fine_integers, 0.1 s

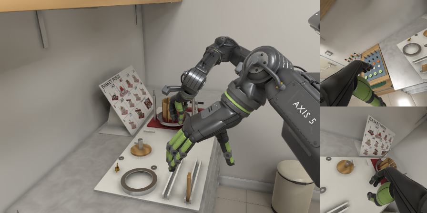R 472 -228 181, -1 -2 -100, 50 -87 1, 22, tips 15 29 125, 24 65 125, 6 65 125, -10 40 66, -21 39 60. L 405 248 318, 0 -1 -100, -100 -1 0, 96, tips 15 12 123, 21 -106 124, 4 -106 125, -13 -107 122, -28 -104 102. Base. Camera 436 693 626, 10 -92 -39, -99 -10 -4
47210,-22839,18116,30179,8036,-190,2163,1509,2851,12458,2415,6490,12538,643,6538,12522,-1004,4004,6594,-2106,3925,5964,40462,24805,31779,22250,-22057,41,9600,1505,1198,12309,2109,-10565,12424,401,-10618,12530,-1253,-10690,12154,-2814,-10437,10222,0,0,0

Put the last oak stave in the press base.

46329,-17551,17716,29523,10403,-139,2180,1521,2830,12462,2412,6496,12536,597,6542,12517,-1007,4007,6611,-2158,3952,5942,40478,24812,31761,22253,-22061,33,9600,1505,1198,12309,2109,-10564,12424,401,-10618,12530,-1254,-10691,12154,-2814,-10436,10222,4,2,1
